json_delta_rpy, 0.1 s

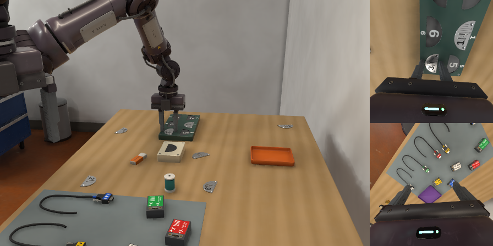R 436 81 298, 0 0 -100, 0 100 0, 110. L 11 680 29, 3 -4 -100, 77 64 -1, 36. Base. Camera 906 -12 487, -71 61 -36, 66 76 -2

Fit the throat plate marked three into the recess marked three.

{"left": {"grip": 0.34}}
